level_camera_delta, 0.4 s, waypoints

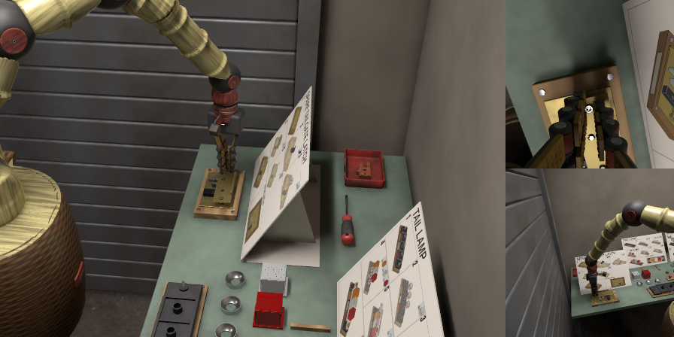R -70 1016 1388, 0 100 0, 96 0 -29, 8. Base. Camera 1078, 0 59 80, 100 0 0

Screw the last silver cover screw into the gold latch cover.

R499501500501605500499 B500500500
